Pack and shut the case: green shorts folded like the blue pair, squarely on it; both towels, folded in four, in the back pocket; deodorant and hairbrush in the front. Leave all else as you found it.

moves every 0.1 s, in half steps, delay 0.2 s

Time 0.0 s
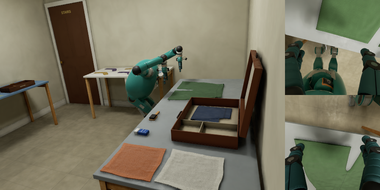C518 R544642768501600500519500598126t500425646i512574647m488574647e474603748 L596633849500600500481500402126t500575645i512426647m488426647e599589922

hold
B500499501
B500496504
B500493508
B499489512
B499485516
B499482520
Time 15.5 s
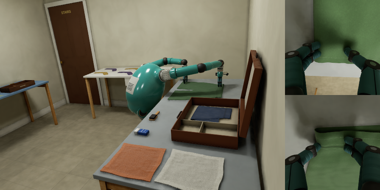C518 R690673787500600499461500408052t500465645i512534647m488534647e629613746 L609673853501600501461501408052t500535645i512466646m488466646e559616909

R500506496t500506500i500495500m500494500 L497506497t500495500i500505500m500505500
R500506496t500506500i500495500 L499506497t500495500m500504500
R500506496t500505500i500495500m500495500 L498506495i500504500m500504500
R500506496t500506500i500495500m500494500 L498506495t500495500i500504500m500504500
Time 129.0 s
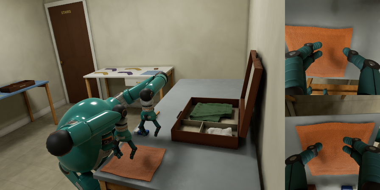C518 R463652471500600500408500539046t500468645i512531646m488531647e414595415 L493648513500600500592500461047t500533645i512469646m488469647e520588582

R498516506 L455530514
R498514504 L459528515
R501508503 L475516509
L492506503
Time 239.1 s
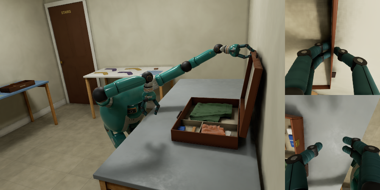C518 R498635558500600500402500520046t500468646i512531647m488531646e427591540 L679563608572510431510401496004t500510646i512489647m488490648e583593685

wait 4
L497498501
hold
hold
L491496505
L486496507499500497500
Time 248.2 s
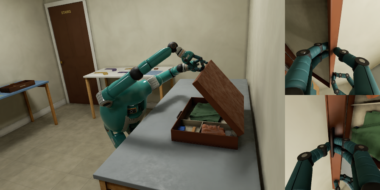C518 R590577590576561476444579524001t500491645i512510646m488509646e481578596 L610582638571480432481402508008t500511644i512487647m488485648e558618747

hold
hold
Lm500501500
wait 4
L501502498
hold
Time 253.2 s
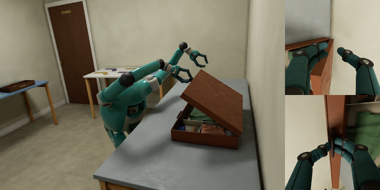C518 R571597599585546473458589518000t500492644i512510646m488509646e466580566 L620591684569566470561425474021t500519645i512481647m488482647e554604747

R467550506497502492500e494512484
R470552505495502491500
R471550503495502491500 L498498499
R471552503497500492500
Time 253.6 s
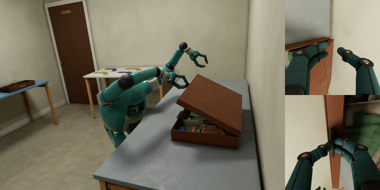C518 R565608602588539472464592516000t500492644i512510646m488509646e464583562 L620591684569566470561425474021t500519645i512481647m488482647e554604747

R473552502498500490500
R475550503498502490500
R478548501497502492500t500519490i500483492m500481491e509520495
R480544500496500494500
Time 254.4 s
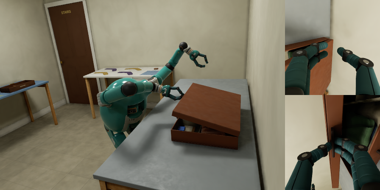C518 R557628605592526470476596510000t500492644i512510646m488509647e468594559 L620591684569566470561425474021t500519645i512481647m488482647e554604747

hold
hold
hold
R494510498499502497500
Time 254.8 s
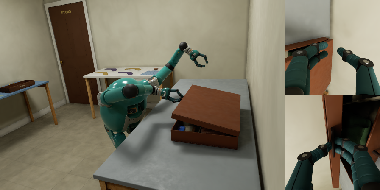C518 R556631606592524470478597510000t500492644i512510646m488509647e470597559 L620591684569566470561425474021t500519645i512481647m488482647e554604747

R491520501
R491530501497500497500e511518505
R489534500498500495500e511520505
R488538502498500495500e513522505
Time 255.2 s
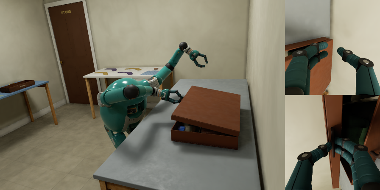C518 R556634606592523469479597509000t500492644i512510646m488509647e471598559 L620590684569566470561425474021t500519645i512481647m488482647e554604747

R491538501498502495500e515496517
R491534501498502495500e516462535
R492530499498502495500t500517491m500480490e515442547
R492528499e515446552
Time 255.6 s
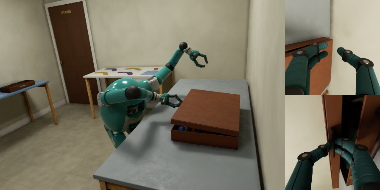C518 R554642607593518469483598507000t500493644i512510646m488510647e474601561 L620591684569566470561425474021t500519645i512481647m488482647e554604747

R493526497499500497500e514458549
R494522498499500497500e514468545
R495518496499502497500e512480538
R495516496e510484532
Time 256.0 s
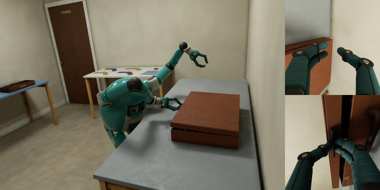C518 R554647607594514469487599506000t500492644i512510646m488509647e477590572 L620590684569566470561425474021t500519645i512481647m488482647e554604748

R495516496e509488530
R495512496500502500500e507490525
R496510494499502497500e507494520
R496510494e506496516
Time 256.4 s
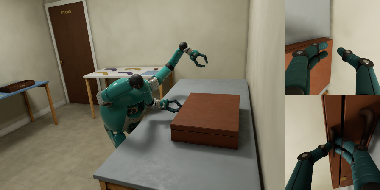C518 R553650608594513469488599505000t500492644i512510646m488510647e480587579 L620590684569566470561425474021t500519645i512481647m488482647e554604748

R496510494e505498513
Re502498510
hold
hold
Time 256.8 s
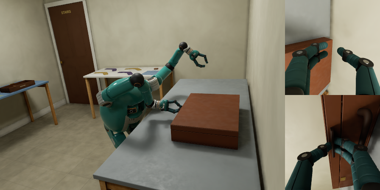C518 R553651608594511469490599505000t500492644i512509646m488509647e481586583 L620590684569566470561425474021t500519645i512481647m488482647e554604747

hold
R495510496503502508500t500525485i500478487m500475485
R497510497505500513500t500527484i500476487m500473484e490500478
R497512497503500512500t500528483i500477486e492510473
R496514498e499516478
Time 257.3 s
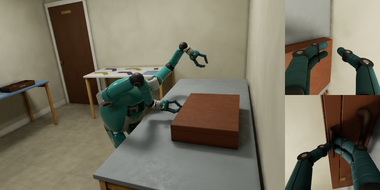C518 R553651608594512468489599505000t500492644i512508646m488508647e481585584 L620590684569566470561425474021t500519645i512481647m488482647e554604747

hold
hold
hold
R496510498t500515493i500488494m500486493
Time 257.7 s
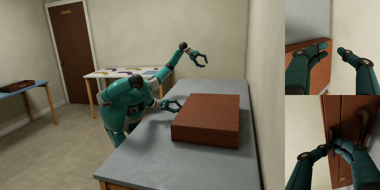C518 R553651608593516468485599507000t500492644i512508646m488508646e480587580 L620590684569566470561425474021t500519645i512481647m488482647e554604747

R496506498t500501500i500499500m500499500
R496502498t500499500i500501500m500501500
Rt500498500i500503500m500503500
Rt500497499i500503499m500503499
Rt500494500i500506500m500507500
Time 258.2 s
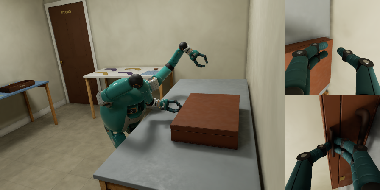C518 R553651608593517468484598507003t500489645i512509646m488510647e479586579 L620590684569566470561425474021t500519645i512481647m488482647e554604747

Rt500493500m500506500
Rt500496501i500504501
hold
hold
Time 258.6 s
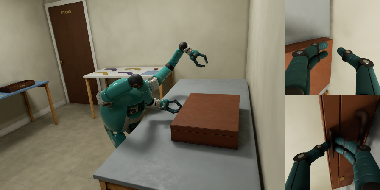C518 R553652607593518468484598507014t500484645i512515646m488515647e479586579 L620590684569566470561425474021t500519645i512481647m488482647e554604747

Ri500501500
hold
R501500503
R503500503
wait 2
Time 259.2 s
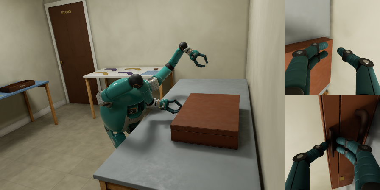C518 R553652608593518468483598507018t500482645i512517647m488517647e479586579 L620590684569566470561425474021t500519645i512481647m488482647e554604747

hold
R478498506t500492500i500508500m500508500 Lt500509501i500492500m500491500
R459494511t500483500i500517500m500517500 Lt500517501i500483500m500483500
R455482509502504510500t500477500i500524500m500524500e483484489 L494504504502500505500t500524500i500476499m500476499
R459474504507510520500t500474500i500526500m500526500e472480473 L489508511504500510500t500526500i500473500m500474500
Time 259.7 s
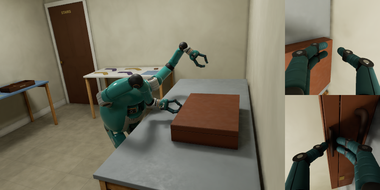C518 R552652608593518469483598507021t500480646i512518647m488518647e479586579 L620590684569566470561425474024t500521645i512480647m488480647e554604747

R462472503507510525500t500478500i500523500m500523500e469484465 L488510512506500511500t500520500i500479500m500479500
R461472499507510525500m500514499e468490458 L486512512505500513500
R463466480508506527500m500507499e450496438 L482518516507500518500
R464460463511502531500e426490423 L478524521510500522500m500498499
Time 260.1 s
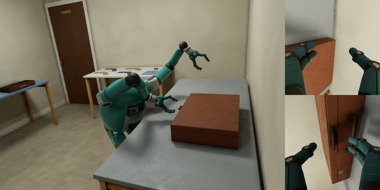C518 R542647610589530465472595512079t500451646i512547647m488547647e474583575 L618592685565571472565429472082t500550646i512451647m488451647e554603747

R465458455513500531500e416496421 L477524525511500524500
R466456453513500531500e415494434 L476524527511498524500
R466456453513500531500 L477526525511498524500
R466456453513502531500 L477528525511500524500
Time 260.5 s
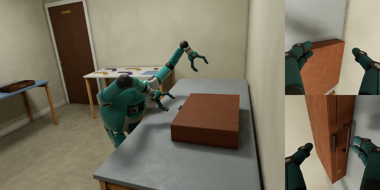C518 R534639603578552466452586520092t500445646i512554647m488554647e460581560 L613597690553581477575442467092t500555646i512446647m488446647e554602747

R465460455513502531500 L476528527509500525500e483482504
R466458453515500532500 L476526527509500525500e481482505
R464458452515500532500 L476526527511500524500e484480502
R467460456511500531500 L479524524510500522500e484480502
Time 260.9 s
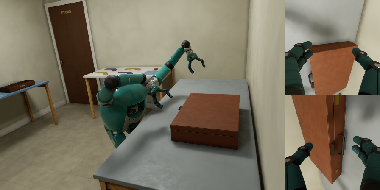C518 R526630593564572472434570529092t500445646i512554647m488554646e443578551 L608603696537591483584459464092t500555646i512446647m488446646e552600747

R480476474507500520500 L487516514507500514500e488486502
hold
hold
hold
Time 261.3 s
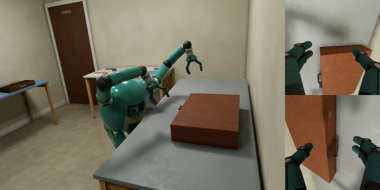C518 R519623585548585479422553534092t500445646i512554647m488554646e434577549 L603608700523597490589475461092t500555646i512446647m488446646e548597748

hold
hold
hold
hold
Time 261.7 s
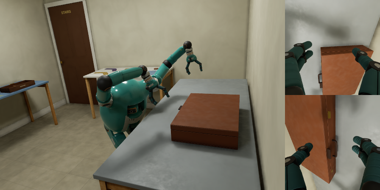C518 R519623585548585479422552534092t500445646i512554647m488554646e434577549 L603608700523597490589475461092t500555646i512446647m488446646e548597748

hold
hold
hold
hold
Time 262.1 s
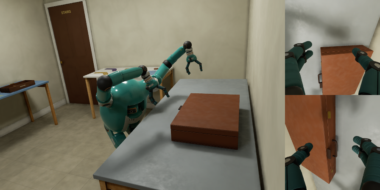C518 R519623585548585479422552534092t500445646i512554647m488554646e434577549 L603608700523597490589475461092t500555646i512446647m488446646e548597748

done
